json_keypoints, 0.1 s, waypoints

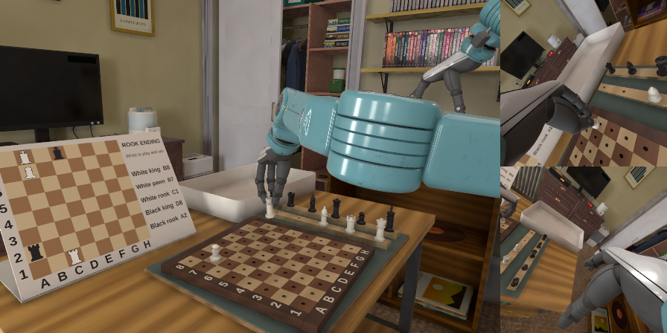R 494 -3 275, 0 0 -100, 100 -5 0, 96, tips 15 -12 123, 21 106 124, 4 106 125. L 644 335 94, 0 0 -100, -99 17 0, 4, tips 16 -38 124, 21 -54 124, 4 -60 126. Base. Camera 76 791 325, 80 -56 -22, -57 -82 2
{"right": {"points": [493.6, -2.9, 395.0, 435.6, -0.1, 275.1, 551.5, -5.4, 275.0], "thumb": [15.0, -12.0, 123.1], "index": [21.2, 105.6, 124.3], "middle": [4.0, 106.3, 125.3]}, "left": {"points": [643.1, 334.9, 214.0, 632.0, 337.0, 93.9, 655.2, 333.0, 94.0], "thumb": [16.0, -38.4, 124.4], "index": [20.9, -54.0, 124.3], "middle": [3.6, -60.0, 125.8]}, "base": [0.0, 0.0, 0.000]}

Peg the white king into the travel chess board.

{"right": {"points": [493.6, -2.2, 395.5, 435.7, 0.1, 275.5, 551.6, -4.5, 275.5]}, "left": {"points": [637.6, 365.3, 214.9, 627.9, 366.6, 94.8, 647.8, 364.0, 94.9], "thumb": [14.2, -43.4, 122.9], "index": [20.9, -53.8, 124.0], "middle": [4.4, -54.1, 123.8]}, "base": [-0.1, 0.0, 0.000]}
